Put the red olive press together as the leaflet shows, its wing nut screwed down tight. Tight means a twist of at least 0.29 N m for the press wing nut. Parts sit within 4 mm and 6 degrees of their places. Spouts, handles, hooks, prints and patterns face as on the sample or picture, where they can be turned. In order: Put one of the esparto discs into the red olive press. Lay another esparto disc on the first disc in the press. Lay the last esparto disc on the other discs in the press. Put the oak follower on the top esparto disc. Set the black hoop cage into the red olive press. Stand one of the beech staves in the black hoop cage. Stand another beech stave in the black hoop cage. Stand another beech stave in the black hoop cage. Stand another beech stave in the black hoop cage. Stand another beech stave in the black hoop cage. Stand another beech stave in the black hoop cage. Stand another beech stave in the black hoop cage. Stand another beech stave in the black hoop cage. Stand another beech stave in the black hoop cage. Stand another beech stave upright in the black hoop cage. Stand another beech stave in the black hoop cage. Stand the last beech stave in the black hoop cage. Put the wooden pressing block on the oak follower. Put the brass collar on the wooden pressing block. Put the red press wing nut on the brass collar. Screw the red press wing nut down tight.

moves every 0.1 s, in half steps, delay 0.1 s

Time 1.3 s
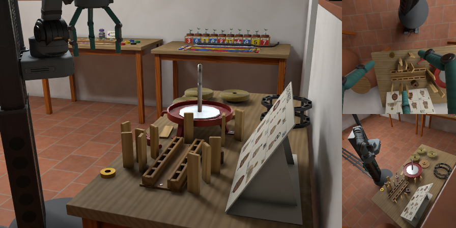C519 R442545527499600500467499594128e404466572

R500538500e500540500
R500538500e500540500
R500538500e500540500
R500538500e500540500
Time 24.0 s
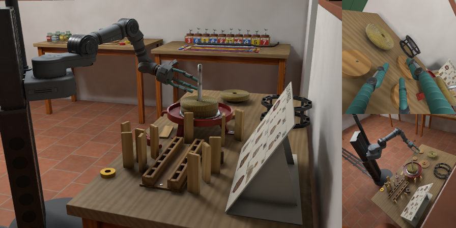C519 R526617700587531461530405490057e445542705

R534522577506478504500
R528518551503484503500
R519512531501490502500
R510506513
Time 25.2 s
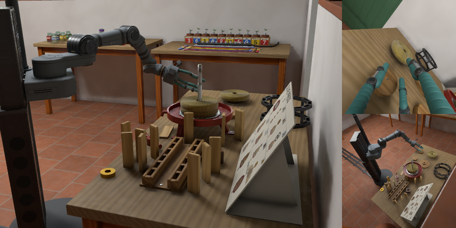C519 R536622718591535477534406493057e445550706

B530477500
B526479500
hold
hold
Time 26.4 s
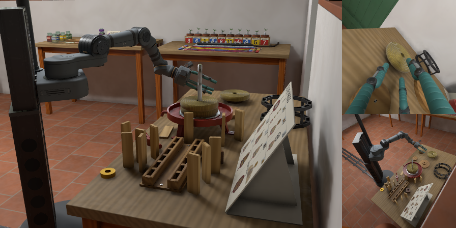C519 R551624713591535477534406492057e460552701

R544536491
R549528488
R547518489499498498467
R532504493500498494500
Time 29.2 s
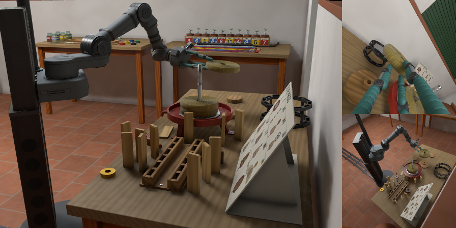C519 R541580663578510439510401496036e462523687

R452438405495526493500
R452442405495526493500
R451450401495526493500
R451462401493526494500
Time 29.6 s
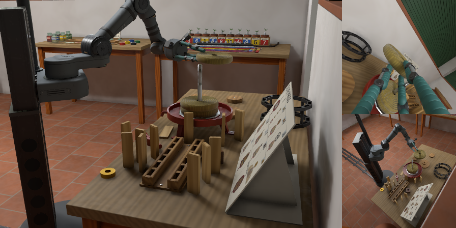C519 R531567642566506425505400497036e461512679

R452480405493524494500
R457496416496520495500
R466504438497516497500
R477506460497512497500
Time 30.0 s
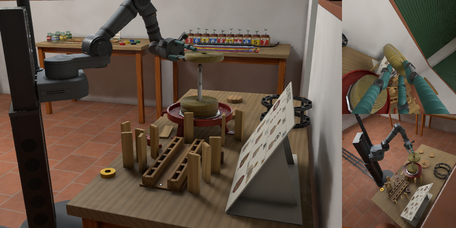C519 R521564622554502416502400499036e462508671

R489504483
hold
hold
R499512503500500500500
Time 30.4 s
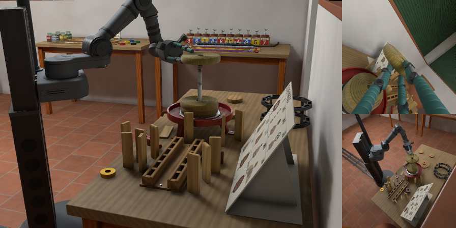C519 R519564619550501414501400500036e464508670

R498526505
R500532504
R499538503500500500500
R500556500501500502500
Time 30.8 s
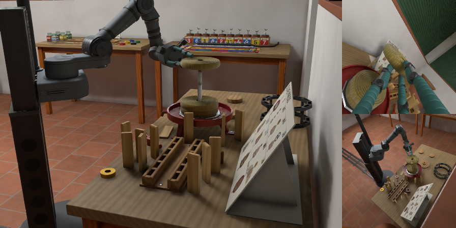C519 R519570619550502414502400499036e466512672

R500574500503500503500
R500582500503500503500
R500580500505498502500
R499566498509498505500
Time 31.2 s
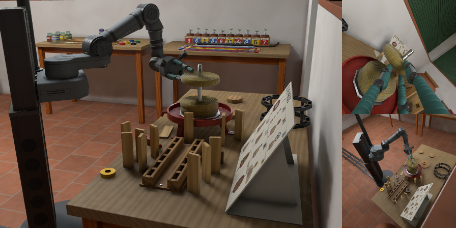C519 R519587619550505414504400496036e472523676

R499550498509500507500
R499534498511500506500
R500524500510500504500
R499512498
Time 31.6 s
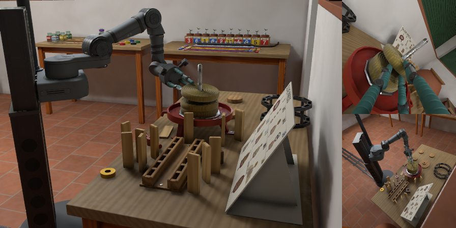C519 R518598619550515415509401488036e474528677

R501502497500500500500
hold
hold
R501500497500500500510
R501500497500500500509
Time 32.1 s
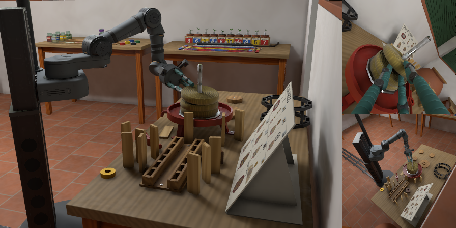C519 R518599619550517415509401486036e474528676

hold
hold
hold
hold
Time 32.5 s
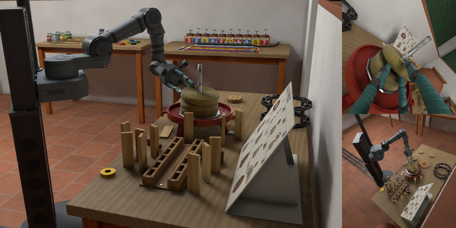C519 R518599619550517415509401486045e474528676

R497498508
R488498522
R480498534
R478498541
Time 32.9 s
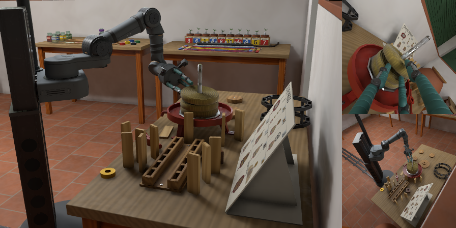C519 R517599622549517415509401486045e473528678

R479500550506500498533
R483504559515500494500
R503510559530502488500
R530514552546504481500
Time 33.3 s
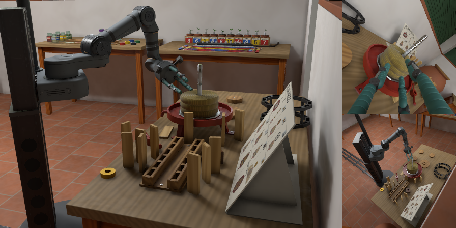C519 R513599633550522416506403478053e467526685

R550518538558508478500
R559518528564510476500
R564518523564514478500
R564518523563518480500
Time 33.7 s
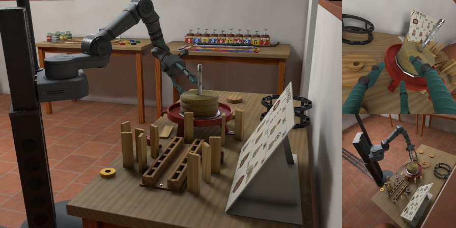C519 R524603642551548428487422439078e465517679

R563518522562520483500
R564518519562524487500
R565518521561526490500
R565518521562528492500
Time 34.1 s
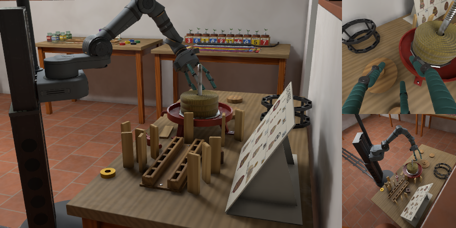C519 R538607647546571447465460415078e469511666

R564520519560532494500
R563522517558532498500
R561524518553532502500
R554526516547530504500
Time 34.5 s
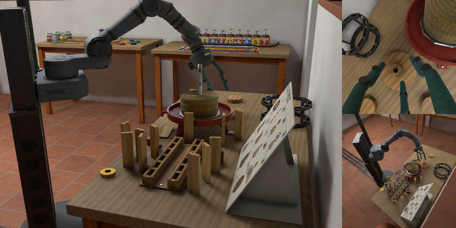C519 R552612651539588472442499418078e476514655

R542524513539524505500
R530520509528516504500
R516516507514508503500
hold
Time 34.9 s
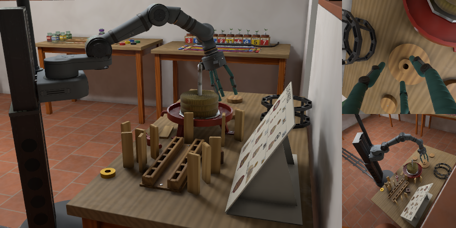C519 R561616654532594488429516432078e484523647

R498502501502500499500
R500500500
hold
R500502500
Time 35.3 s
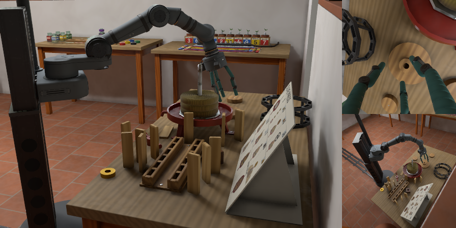C519 R561617654532594489429517432078e485524647

hold
R500502500
R502516499
R506532498
R507544495
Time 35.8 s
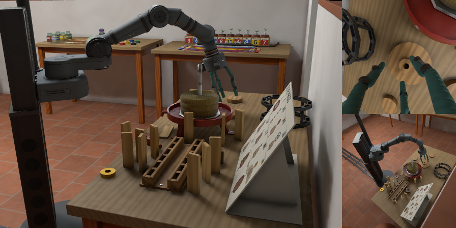C519 R561618654532594489429517432078e485525647

R508548494
R507538497
R504524498
R502512499500500500500
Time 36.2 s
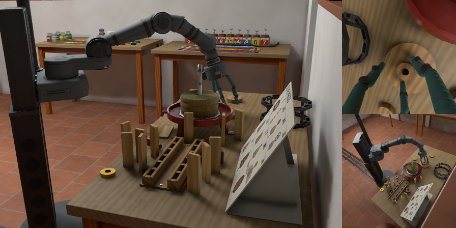C519 R563628653532594489429516432078e488531647

hold
hold
R498500501500500500472
hold
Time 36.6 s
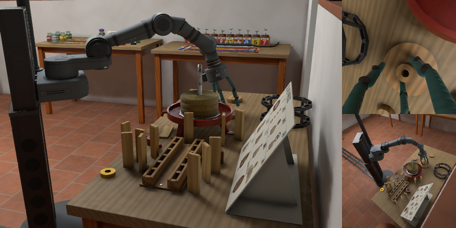C519 R563629653532594489429516432078e489533647

hold
hold
hold
hold
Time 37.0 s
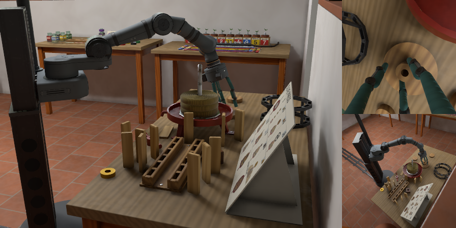C519 R563629653532594489429516432062e489532647

R502500499
hold
hold
hold
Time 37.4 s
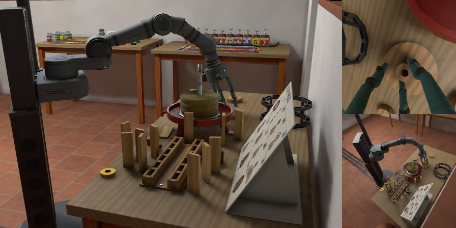C519 R563629653532594490429516432061e489532647

R500476500
R499448498498502501500
R495416493501508502500
R489396485501516502500
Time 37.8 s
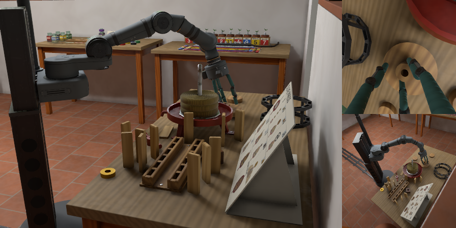C519 R563624653531594489428516432061e488530647

R483388475501520502500
R478390468501524502500
R472394458501526502500
R469396450501526502500
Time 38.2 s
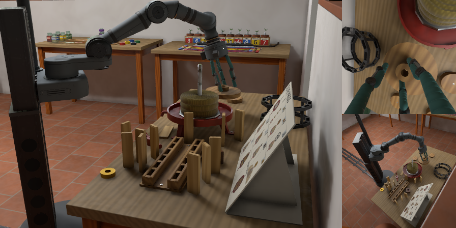C519 R560601648529595485419516444061e483518644

R466398445501526502500
R466400443500528500500
R463404442498528501500
R460406439498528501500
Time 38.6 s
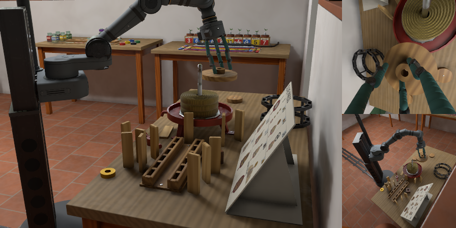C519 R553579637525595481409516461061e477508639

R457412433498528501500
R452422427498530501500
R446442416498530501500
R441462410498528501500
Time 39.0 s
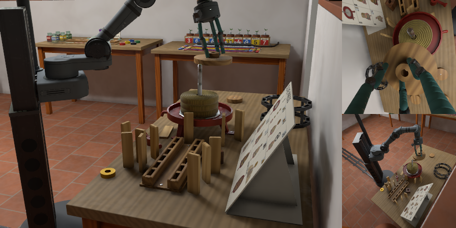C519 R544559623520595475403515480061e472503633

R443484415497524499500
R452498425497520499500
R465504447498514501500
R478506468501510502500
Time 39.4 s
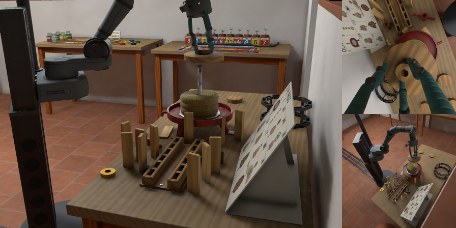C519 R532555604516594470401517498061e462494626

R489504485
R496500495
hold
hold
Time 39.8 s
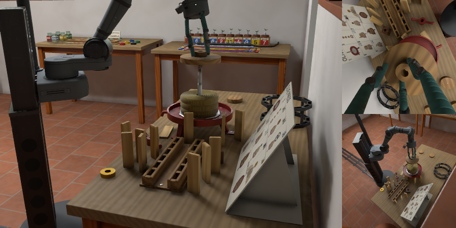C519 R530556600514594470401516503061e460493624

R499510503
R499522503499500498500
R499528503
R499534503500500500500
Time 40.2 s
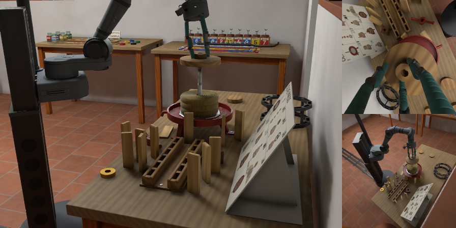C519 R529559600515594469401516502061e459493624

R497554499
R499574498
R498584501
R499584503
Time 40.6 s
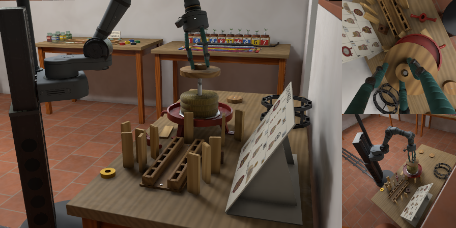C519 R529571600515594469401517502061e459493625

R498570501
R498550501
R498536501
R498524501e508508508
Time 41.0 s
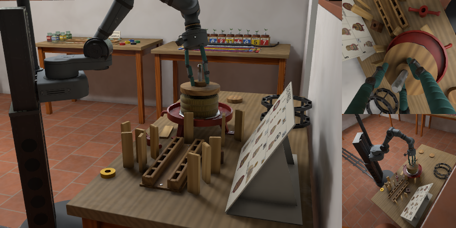C519 R529587600515594469401517502061e463495625

R498512501
hold
hold
R500502500500500500513
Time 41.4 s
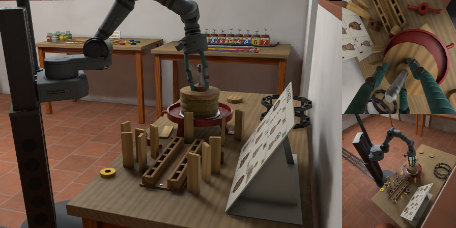C519 R529590601515594470401517502061e464496626

hold
hold
hold
hold
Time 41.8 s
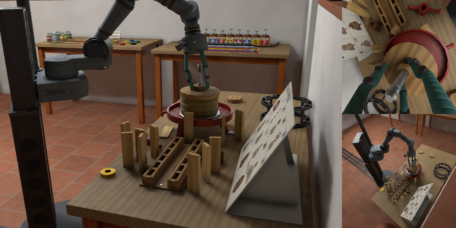C519 R529590601515594470401517502071e464496626

hold
R500496500
R500478500
R500454500
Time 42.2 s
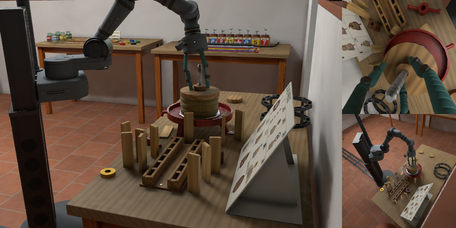C519 R529590601515594470401517502074e464496626

R499430498
R502412499
R502398499
R500394500498500501466
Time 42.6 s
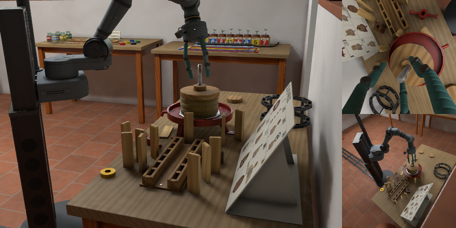C519 R529576600516594470401517502074e460493626

R500402500
R500416500501500502500
R502442499
R502462499
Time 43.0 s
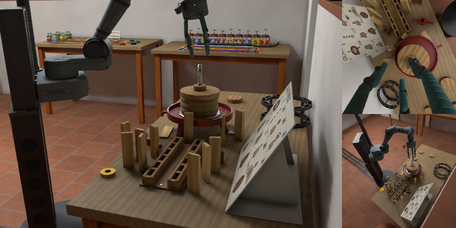C519 R529554600515594469401517502062e459493624

R500482500
hold
hold
hold
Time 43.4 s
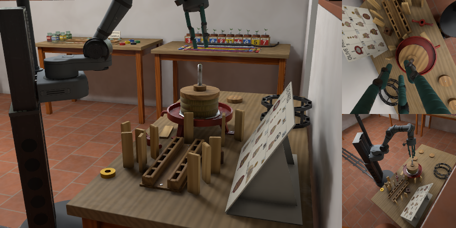C519 R529549600515594469401516502040e461494624

hold
R505502502501502497500
R513508505500502496500
R522514511502502495500
R531520517505506491500
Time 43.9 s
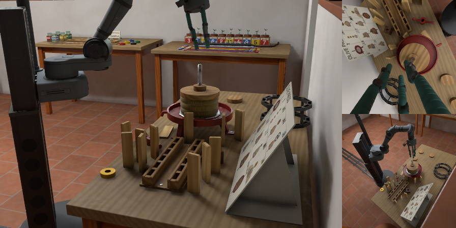C519 R531550601516594470402518503040e461494624

R540526523506508489500
R547532530509508485500
R555538538513510484500
R560542546514512481500
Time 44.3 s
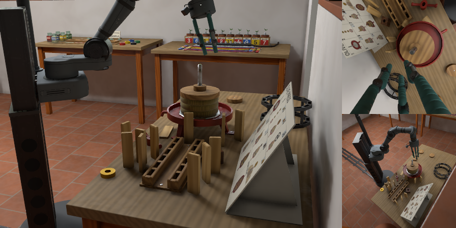C519 R540557607523594474404526511040e465496626

R568546554518516480500
R572550563523520477500e522516506
R575554573529522475500e522516506
R576556579532526474500e522520511
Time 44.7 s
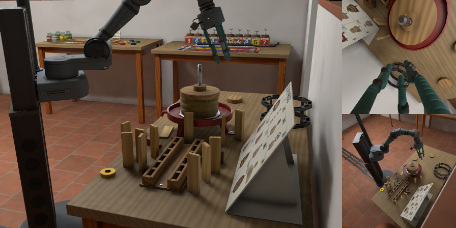C519 R555568620534593484412537528040e470501628

R577556587539530473500
R575554592543534473500
R572552591548538474500
R571552592553542476500
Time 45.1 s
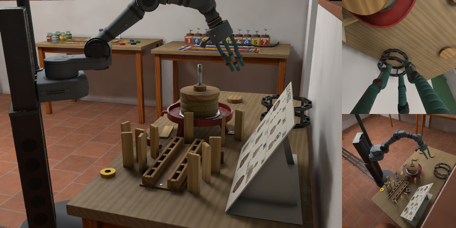C519 R571580639549587500430539560040e476507632

R567550589555546477500e525534518
R564546582558548478500
R558542571563550480500
R549542562564554482500
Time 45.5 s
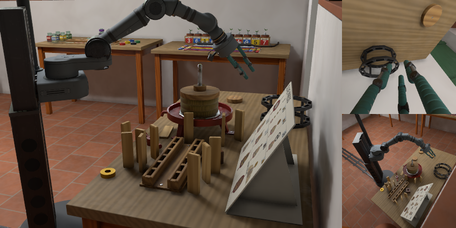C519 R586591657564575514463515592040e482515637

R545542551564556482500
R539540536563556485500
R532538519563556485500e518546518
R524538505562554483500e515546522
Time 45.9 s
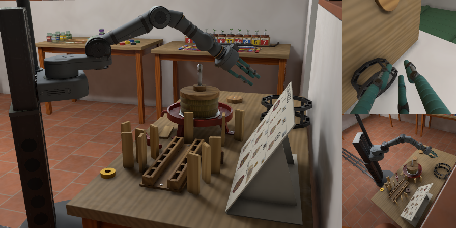C519 R595601667579559515504470595040e486525644

R517534495559552480500e512546523
R512524482554550480500e509544522
R509514464551548477500e507542521
R507506454546544475500
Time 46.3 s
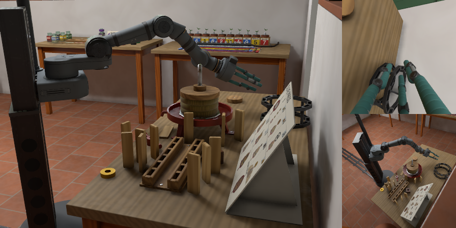C519 R598607664591542504529431566040e489535648

R500504452541538474500
R494500453536534472500
R488498455534532473500
R484496461531528474500
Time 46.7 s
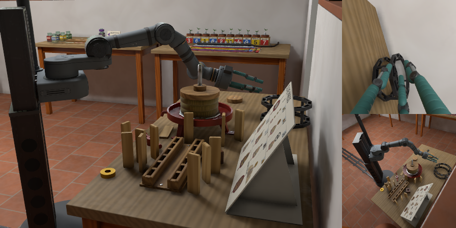C519 R598608654596524488527410533040e490543651

R481496465526522474500
R480496467522518476500
R480496472519516479500
R481496480515512483500
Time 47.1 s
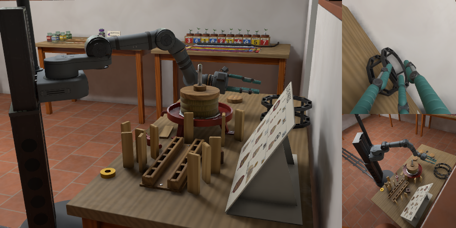C519 R594606646597510476513402511040e490549653

R483496485511510485500
R488496486510508487500
R491498489507506491500
R492498492504504494500
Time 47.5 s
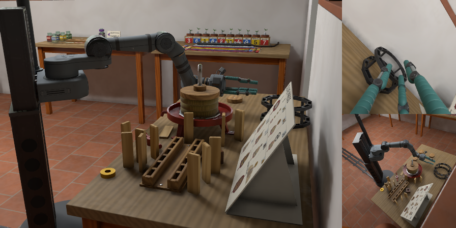C519 R590606643595503470503400502040e490553655

hold
hold
R500500500499500498500
hold
